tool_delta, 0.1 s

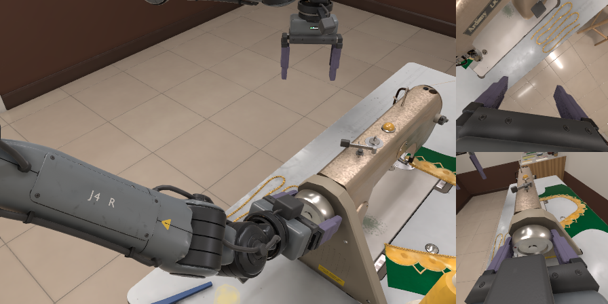R 136 548 479, 63 41 66, 73 -1 -68, 76. L 173 488 828, 0 99 -12, -100 1 8, 94. Base. Camera 1485, -1 65 76, 100 1 0

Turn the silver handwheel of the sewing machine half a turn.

R499500500492500483490 L500499500 B500500500
